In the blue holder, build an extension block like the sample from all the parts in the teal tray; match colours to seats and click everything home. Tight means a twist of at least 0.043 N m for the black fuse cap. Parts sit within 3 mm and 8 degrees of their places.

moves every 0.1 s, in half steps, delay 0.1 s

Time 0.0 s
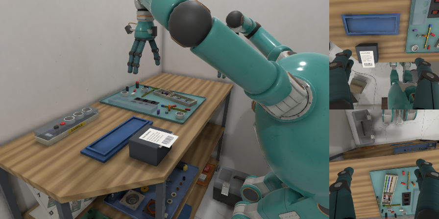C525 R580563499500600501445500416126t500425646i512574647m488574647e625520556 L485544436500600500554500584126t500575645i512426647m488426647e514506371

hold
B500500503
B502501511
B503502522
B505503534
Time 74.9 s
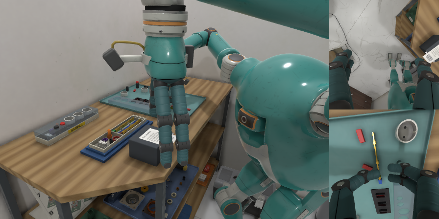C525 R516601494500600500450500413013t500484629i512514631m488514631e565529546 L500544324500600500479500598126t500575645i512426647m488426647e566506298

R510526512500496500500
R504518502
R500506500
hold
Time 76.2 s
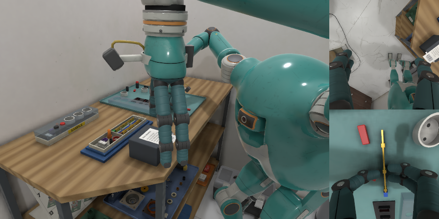C525 R517612496500600500452500412013t500484629i512514631m488514631e567528546 L500544324500600500479500598126t500575645i512426647m488426647e566506298

Rt500505500i500496500m500496500
Rt500506500i500495500m500495500
Ri500495500m500495500
Rt500504500i500495500m500495500
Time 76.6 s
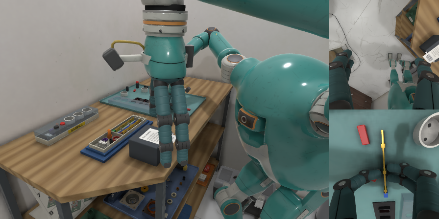C525 R517612496500600500452500412007t500487629i512512631m488512631e567528546 L500544324500600500479500598126t500575645i512426647m488426647e566506298

Rt500503500i500495500m500495500
Rt500503500i500495500m500495500
Rt500501499i500498499m500498499
Rt500502498i500498498m500498498
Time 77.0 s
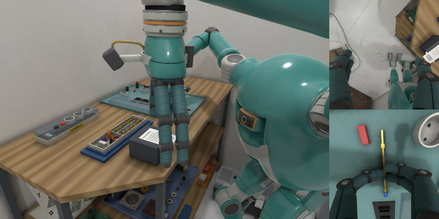C525 R517612496500600500452500412000t500490630i512508632m488507632e567528546 L500544324500600500479500598126t500575645i512426647m488426647e566506298

R500502500t500502497
Rt500504498i500497498m500496498
Rm500497499
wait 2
R500484500
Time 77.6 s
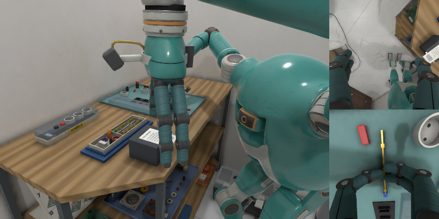C525 R517612496500600500452500412000t500491629i512507631m488507631e567528546 L500544324500600500479500598126t500575645i512426647m488426647e566506298

R498466499
R496446495
R487436486500494500500t500505497i500496499m500496498
R460452464501476498500
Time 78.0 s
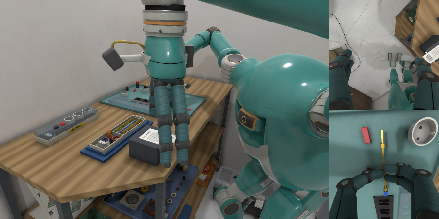C525 R517605496500600500452500412000t500491630i512507631m488507631e569527546 L500544324500600500479500598126t500575645i512426647m488426647e566506298

R434476439501458498500t500506496i500495498m500495497
R425490428501442498500
R428496425501434498500
R432498427501432498500t500507495i500494496m500494496
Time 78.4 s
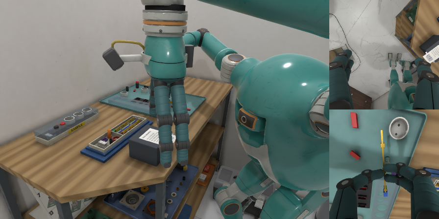C525 R503598483501600501485501401000t500491630i512507631m488507631e544531540 L499544324500600499479501598126t500575645i512426647m488426647e566506298

R432498427501430498500e398516445
R430498426501430498500t500508494i500493496m500493496e406510438
R430500426500432500500e415510434
R432502427502432501500t500510494m500492496
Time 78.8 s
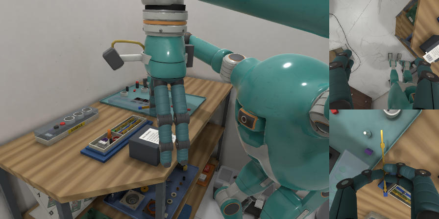C525 R490597469502600502530501405000t500491630i512507631m488507631e528533531 L500544324500600499479501598126t500575645i512426647m488426647e566506298

R432500427502430501500
R433500430502432501500t500510493i500492495m500491495
R436502431502438501500
R444506442502454501500t500511492i500491495m500490494
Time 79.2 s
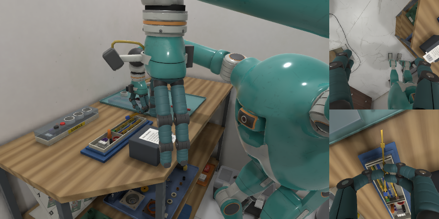C525 R475597453501600505573502432000t500491630i512507631m488507631e512537515 L500544324500600499479501598126t500575645i512426647m488426647e566506298

R455512452500472500500e471510447
R473520470500486500500t500512491i500490494e482506466
R487524486
R495516497
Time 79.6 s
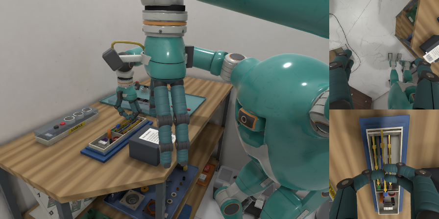C525 R466600443501600506588502452000t500491630i512507631m488507631e505540503 L500544324500600500479501598126t500575645i512426647m488426647e566506298

R500506500499500502500
hold
R500500500
hold
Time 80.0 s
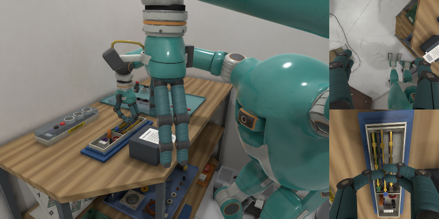C525 R465602443500600505588503452000t500491630i512507631m488507631e504540502 L500544324500600500479500598126t500575645i512426647m488426647e566506298

R499504502
R497506505
R497508505
R499506502
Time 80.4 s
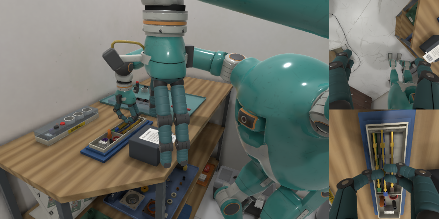C525 R465603443500600505588503452000t500491630i512507631m488507631e504541503 L500544324500600500479500598126t500575645i512426647m488426647e566506298

R500506500
R498506499
R499508497
R499508497
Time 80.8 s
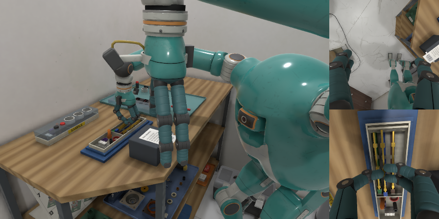C525 R464604443500600505588503452000t500491630i512507631m488507631e504542503 L500544324500600500479500598126t500575645i512426647m488426647e566506298

R499504497
hold
hold
R500500500499502502500
hold
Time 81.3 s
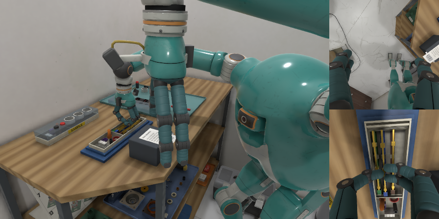C525 R464605443500600505588503452000t500491630i512507631m488507631e504542502 L500544324500600500479500598126t500575645i512426647m488426647e566506298

R498502499
R500504500
R500508500495500502500
R502508501492500503500
